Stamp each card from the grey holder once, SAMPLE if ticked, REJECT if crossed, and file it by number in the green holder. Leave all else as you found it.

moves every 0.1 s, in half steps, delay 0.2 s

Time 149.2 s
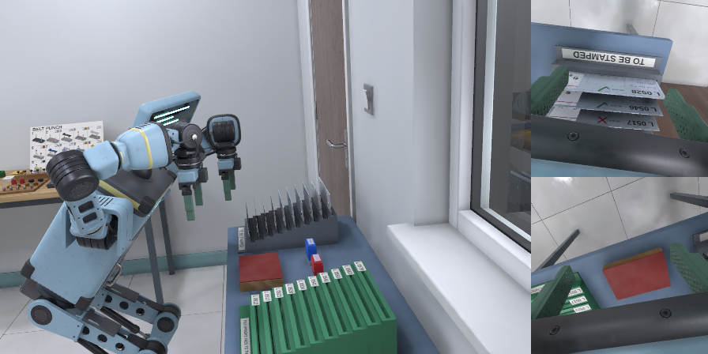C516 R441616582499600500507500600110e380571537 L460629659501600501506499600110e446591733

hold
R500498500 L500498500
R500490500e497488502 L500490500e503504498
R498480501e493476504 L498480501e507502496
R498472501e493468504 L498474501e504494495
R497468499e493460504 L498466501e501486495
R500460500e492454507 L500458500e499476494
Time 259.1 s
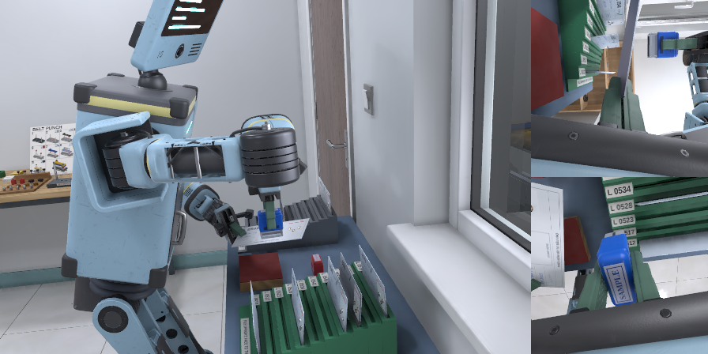C516 R493617542501600501515500401026e502554467 L472638582549498413479403490000e393614683

R472564575 L455548503487470517500
R471560576502502499500 L459552506489472516500
R471558576500504500500 L466552506492478514500
R470556578500506500500 L479548503496486509500
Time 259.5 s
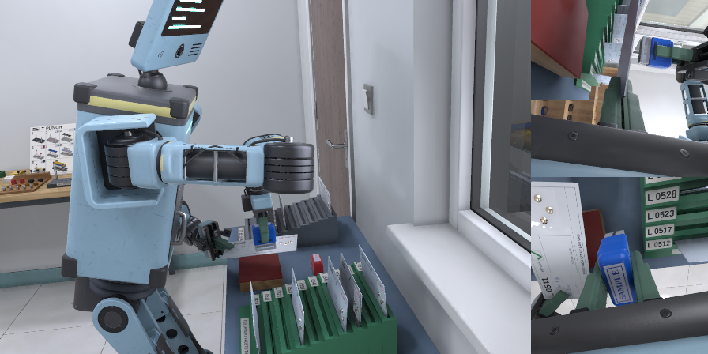C516 R487631558502600502515502401026e508564486 L462648583568497426493400498000e370613666

R472550577498508501500 L489542502498492504500
R474546574497508502500 L497536502
R478542560499508503500 L500524500
R485532541499506503500
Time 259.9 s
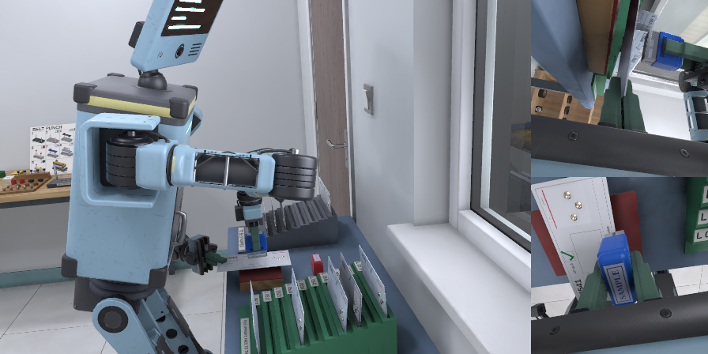C516 R481643575502600501510500401026e508574506 L458658584575499434499400501000e366614658

R493520523 L501502497501500502500
hold
L500500500
hold
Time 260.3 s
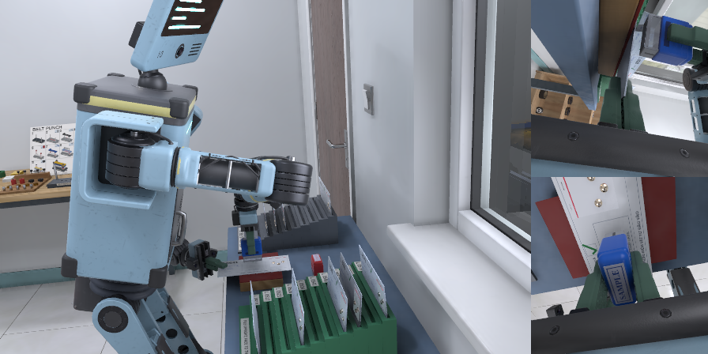C516 R478649583501600500507500400026e506579513 L459660584575500434500400500000e366615658

hold
hold
R502516503500502500500
R503534505e496512509
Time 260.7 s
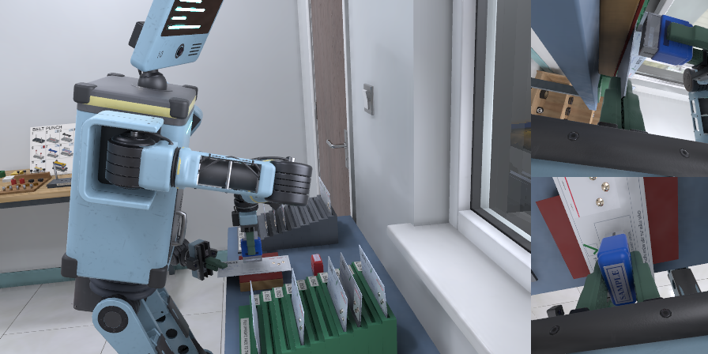C516 R478649583501600500507500400026e506579513 L459660584575500433500400500000e366615658

R502538503
R503532501
R502530499
R502532499
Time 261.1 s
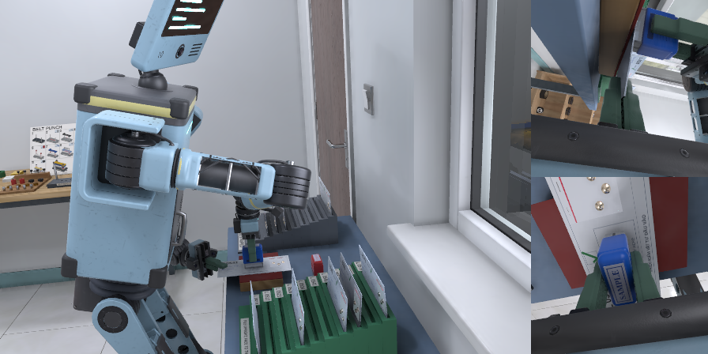C516 R478656584500600500506500400026e505582514 L459660584575500433500400500000e366615658

R502522499
R502512499
hold
hold
